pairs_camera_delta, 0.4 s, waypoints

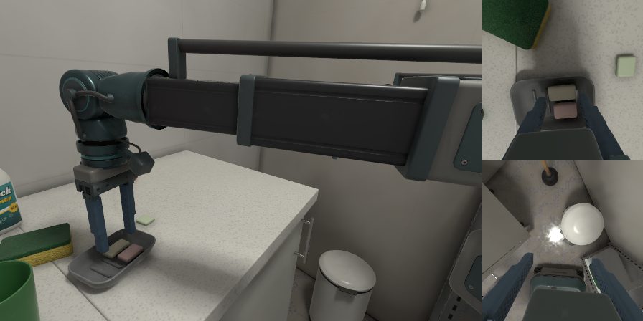R 411 -18 943, -6 94 33, 98 -1 20, 80. L -216 130 416, -6 94 33, 39 -29 87, 45. Camera 1187, 6 -94 -33

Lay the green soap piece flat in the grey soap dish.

R: position x=+0 y=+0 z=+0 rotation rx=+0.1 ry=+0.0 rz=+0.1 | L: position x=+7 y=-34 z=+98 rotation rx=+0.1 ry=+2.5 rz=+0.7
